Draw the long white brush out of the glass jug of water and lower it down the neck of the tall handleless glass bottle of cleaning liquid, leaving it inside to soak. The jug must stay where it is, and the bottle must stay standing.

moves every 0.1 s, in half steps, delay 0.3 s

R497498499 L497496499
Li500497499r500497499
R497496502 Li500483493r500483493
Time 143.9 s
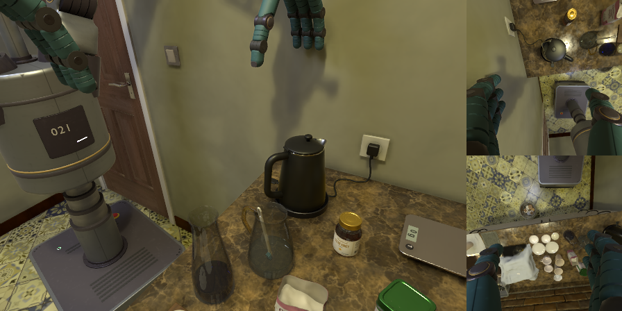C531 R418521335500600500568500573202t500381732i537616735m500616735r463616735e316403370 L533535450500600500432500427202t500620732i537383734m500383734r463383734e444404504

R497496502 L497496502i500472487r500472487
L497496502i500463478r500463478
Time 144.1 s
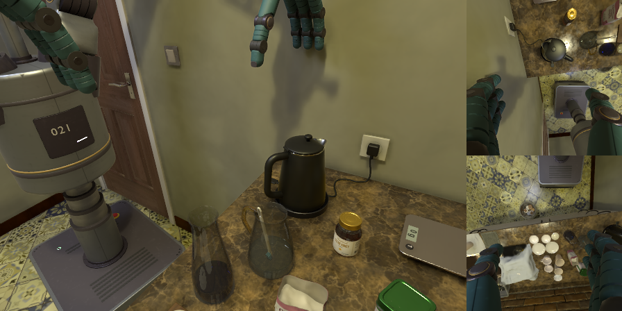C531 R418521335500600500568500573202t500381732i537616735m500616735r463616735e316403370 L533535450500600500432500427202t500620732i537383734m500383734r463383734e444404504

hold
Li500481485r500475482
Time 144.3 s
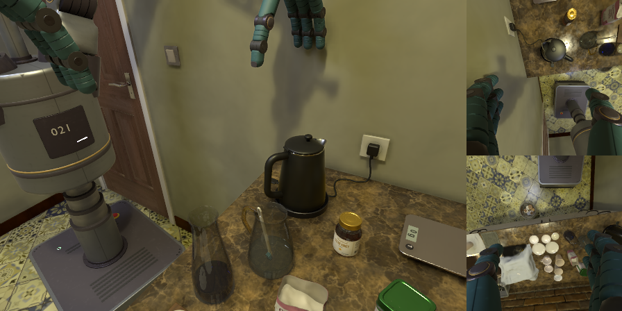C531 R418521335500600500568500573202t500381732i537616735m500616735r463616735e316403370 L533535450500600500432500427202t500620732i537373731m500383734r463373731e444404504

Li500489491r500476482
Li500487489r500476481
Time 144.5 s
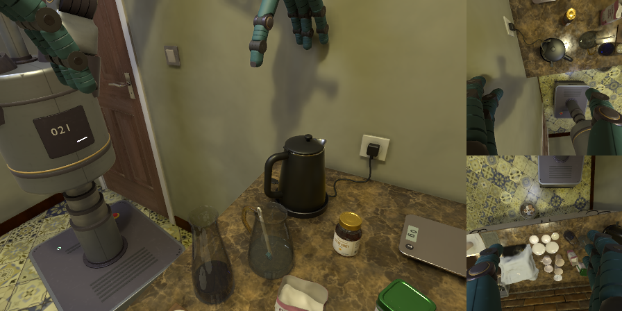C531 R418521335500600500568500573202t500381732i537616735m500616735r463616735e316403370 L532535449500600500432500427202t500620732i537351718m500383734r463361725e444404504

L507492514t500499500i500487489m500501500r500476481
R499496503 L508494512504504492500t500494500i500490492m500506500r500480484
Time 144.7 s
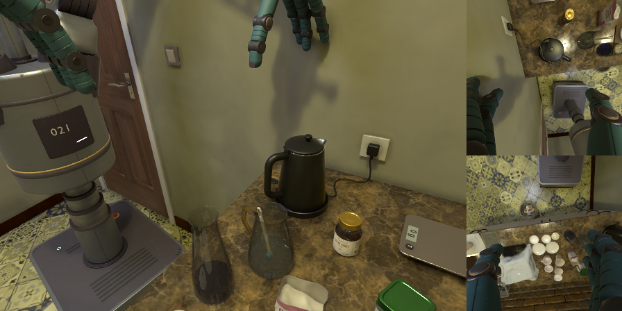C531 R418521335500600500569500573202t500381732i537616735m500616735r463616735e316403370 L532535448499600499432498427202t500620732i537346715m500383734r463356722e444404504

L508496509504506488500t500488500i500492493m500512500r500482486
L499500488502514482500t500489500i500493494m500512500
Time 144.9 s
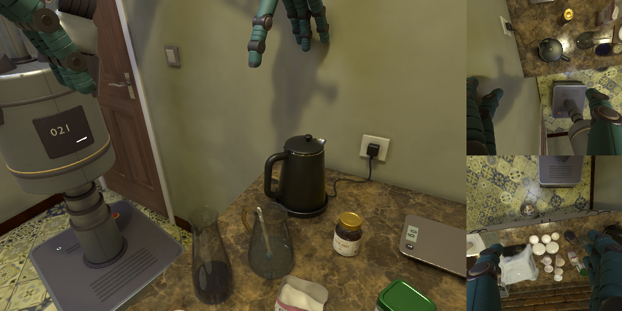C531 R418521335500600500569500573202t500381732i537616735m500616735r463616735e316403370 L531535448498600498432498427202t500620732i537344713m500383734r463354721e444404504

L485508460496520479500t500491500m500511500
L470518434493524478500t500493500m500511500
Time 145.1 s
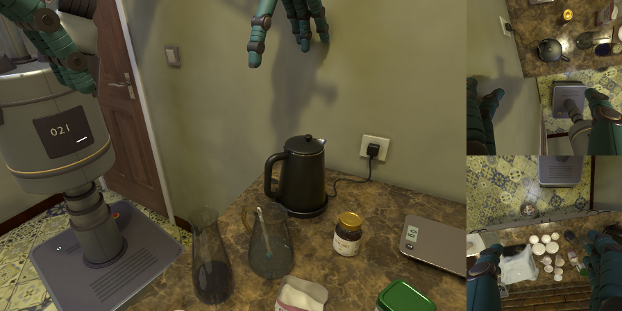C531 R418521335500600500568500573202t500381732i537616735m500616735r463616735e316403370 L531536447500600498432498427200t500616732i537343713m500388735r463353720e444404504

L459524417488526479500t500494500m500511500
R497496499 L454526410486526478500t500494499m500511499
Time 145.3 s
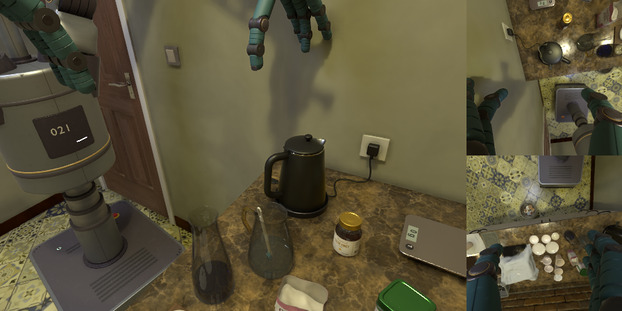C531 R418521335500600500568500573202t500381732i537616735m500616735r463616735e316403370 L531536445506600497429502430183t500608732i537337708m500396735r463346715e442402505

L453528411482526481500t500493499m500511500
R497496502 L454530413481526482500t500492499m500512500
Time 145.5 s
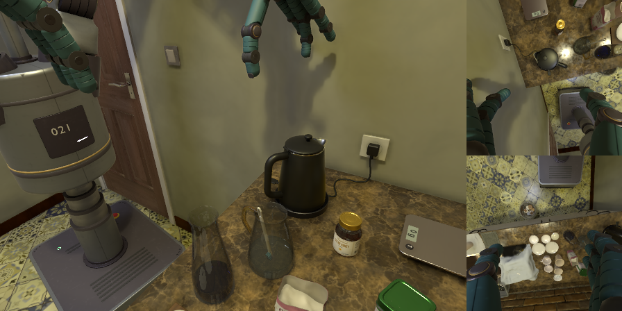C531 R418521335500600500568500573202t500381732i537616735m500616735r463616735e317403370 L528539438512599493423505436172t500604733i537336707m500403735r463337707e439400505

L457532414479526483500t500491500m500513500
L459534414480524485500t500491500m500512500
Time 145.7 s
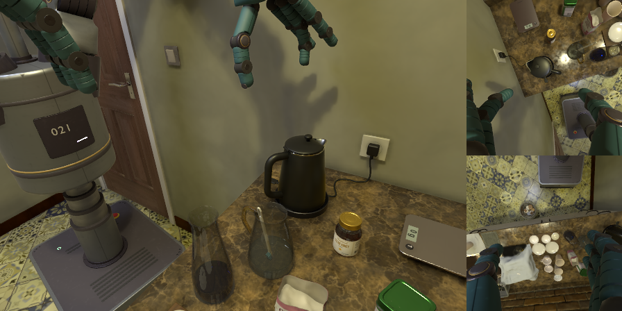C531 R418521335500600500568500573202t500381732i537616735m500616735r463616735e317403370 L524542428519597487418508443161t500600732i537336707m500410734r463336707e437398504

L460536416478524486500t500491500m500512500
L460538416477524487500t500491500m500512500
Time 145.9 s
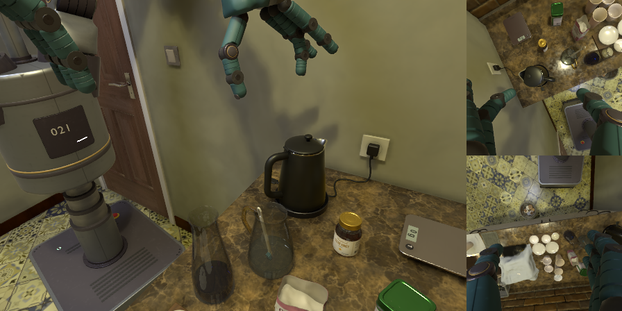C531 R418521335500600500569500573202t500381732i537616735m500616735r463616735e317403370 L520546419523595478413510451149t500595732i537336707m500418735r463336707e436398503

L464540418475524488500t500490500m500512500
L466544417475524488500t500490500m500512500
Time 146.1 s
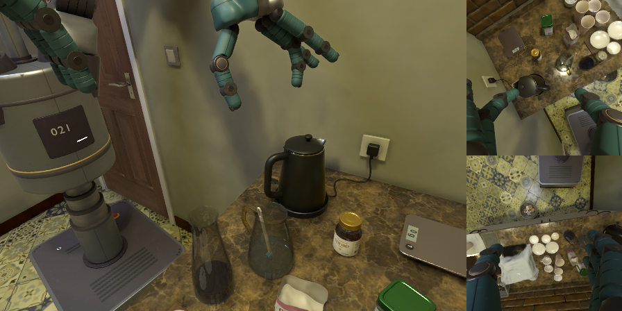C531 R418521335500600500568500573202t500381732i537616735m500616735r463616735e316403370 L516550409526592470410512458136t500590732i537336707m500425734r463336707e436398501

L467548419474526491500t500489500m500512500
L471554421474526491500t500489500m500512500
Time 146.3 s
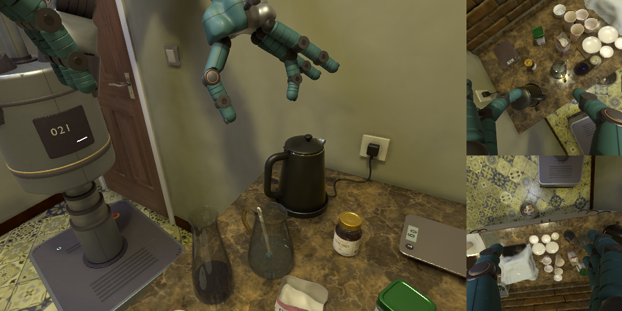C531 R418521335500600500568500573202t500381732i537616735m500616735r463616735e317403370 L513554400527588461407513465124t500585732i537336707m500433734r463336707e437400499

L478558428473524492500t500490500m500512500
L483564432472524495500t500490500m500512500e599606518
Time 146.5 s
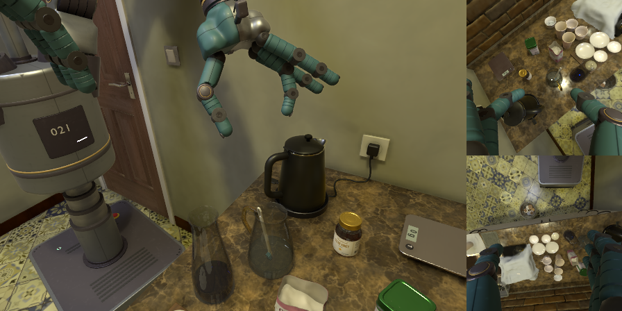C531 R418521335500600500568500573202t500381732i537616735m500616735r463616735e316403370 L509559391527584452405515473111t500579732i537336707m500440734r463336707e441403496

L490566442473522496500t500488500m500512500e602622530
L495558457478518496500t500488500m500505500
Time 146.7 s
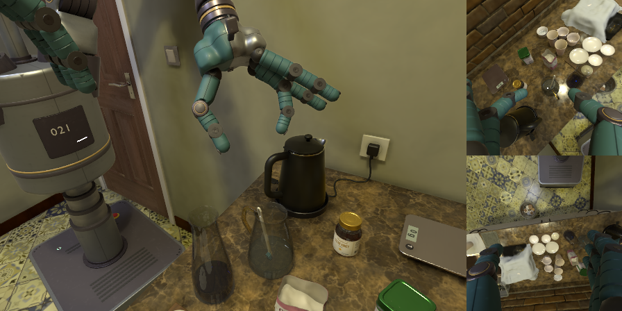C531 R418521335500600500568500573202t500381732i537616735m500616735r463616735e316403370 L507565382525579443403517481097t500573732i537336707m500447734r463336707e448409496

L502542477482512498500t500488500m500505500
R496496501 L503522491487508499500t500488500m500503500
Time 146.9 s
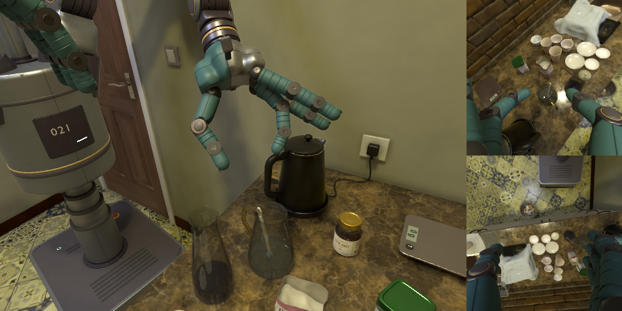C531 R418521335500600500568500573202t500381732i537616735m500616735r463616735e316403370 L505572375521573435402518488084t500567732i537336707m500455735r463336707e456418496

Lt500488500
Lt500488500
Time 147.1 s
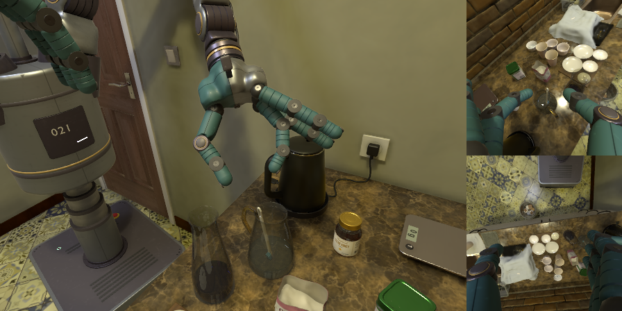C531 R418521335500600500568500573202t500381732i537616735m500616735r463616735e316403371 L505578370519569430402519492073t500560732i537336707m500459734r463336707e464429498

Lt500498500m500501500
Lt500496499i500503503m500509498r500503503
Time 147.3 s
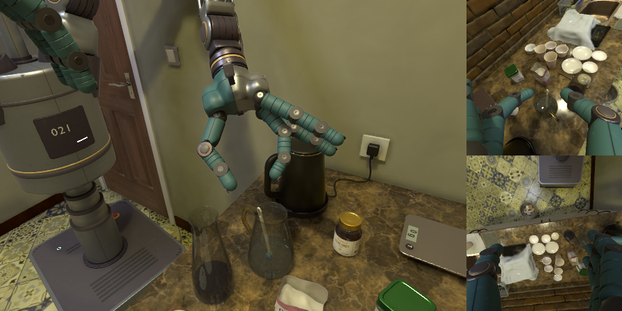C531 R418521335500600500568500573202t500381732i537616735m500616735r463616735e316403371 L506580369517566427402519494064t500553732i537336707m500461734r463336707e469435501

Lt500497500i500500499m500501500r500500499
Lt500495500m500498501
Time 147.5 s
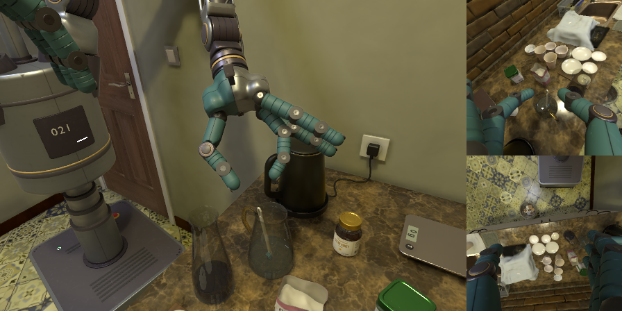C531 R418521335500600500568500573202t500381732i537616735m500616735r463616735e316403370 L506580370517566427402518494057t500547732i537336707m500462734r463336707e470437503

R497496502 L496494501t500495500i500499499m500496501r500499499
Lt500497499i500496497m500503499r500496497
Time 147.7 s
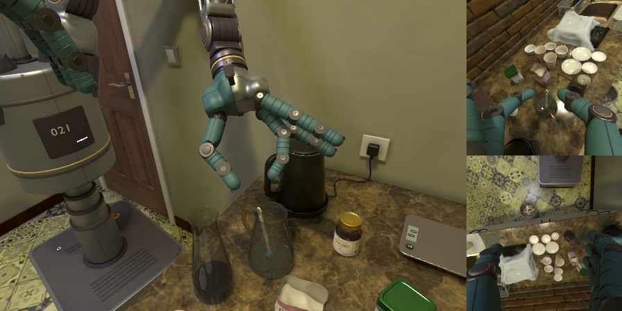C531 R418521335500600500568500573202t500381732i537616735m500616735r463616735e316403370 L506580370517566427402518494052t500546732i537336707m500466734r463336707e470437503

Lt500498500i500494494m500499500r500494494
Li500496496r500496496
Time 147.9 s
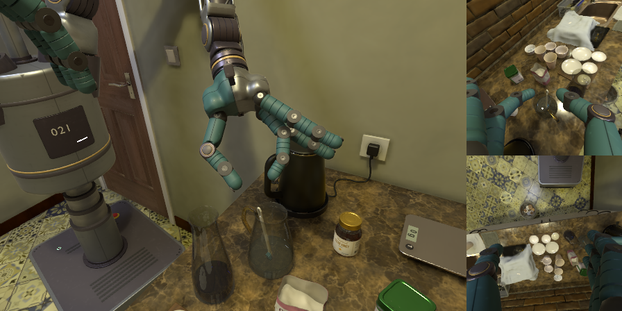C531 R418521335500600500568500573202t500381732i537616735m500616735r463616735e316403370 L506580370517566427402518494052t500543732i537341711m500463735r463341711e470437503

Li500498498r500498498
L497500499t500498500m500503500
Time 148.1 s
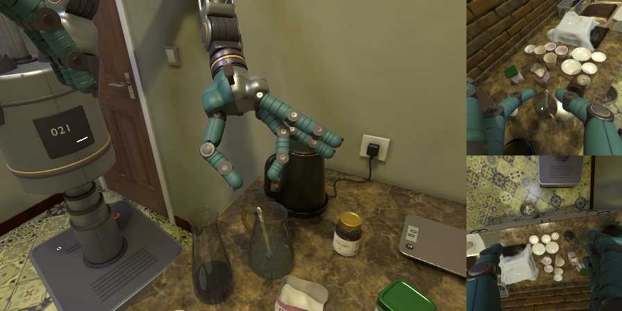C531 R418521335500600500568500573202t500381732i537616735m500616735r463616735e316403370 L505580369517566427402518494049t500541731i537338709m500465734r463338709e470437503

L497510495t500492500m500509500
L498522489t500497500m500501500
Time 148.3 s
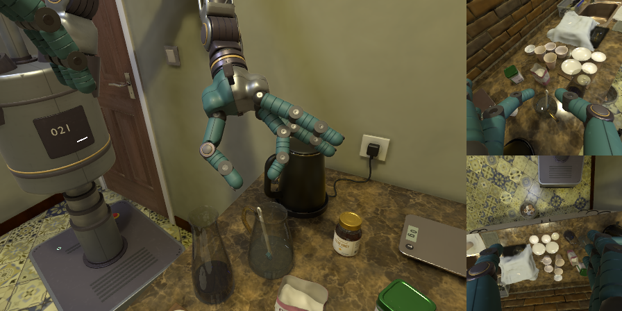C531 R418521335500600500568500573202t500381732i537616735m500616735r463616735e316403370 L505580369517566427402518494050t500541732i537336707m500463734r463336707e470437503

L501536483498500501500t500495499i500504503m500507498r500504503
L501544480t500498500i500501500m500503500r500501500
